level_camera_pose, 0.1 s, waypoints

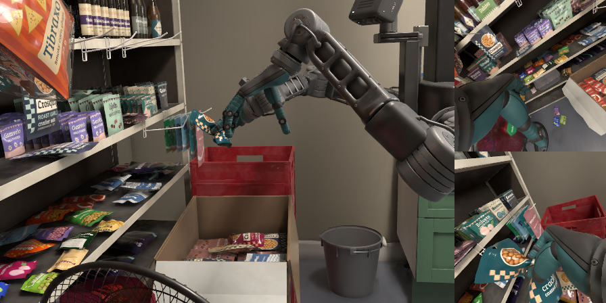R -55 261 1580, -85 53 -5, 1 11 99, 3, tips 12 26 123, 18 43 123, 5 45 125, -13 47 122. L 56 178 1043, 0 100 0, 100 0 -8, 96, tips 15 12 123, 21 -106 124, 4 -106 125, -13 -107 122. Base. Camera 1159, -1 21 98, 100 5 0
R486565645415553495501511599003t500500500i500500500m500500500r500500500 L514545511500600500600500492096t500500500i500500500m500500500r500500500 B500500500

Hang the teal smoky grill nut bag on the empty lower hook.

R485566647415553495501511599000t504512498i501493497m500496498r500499500 L514544511 B500499500
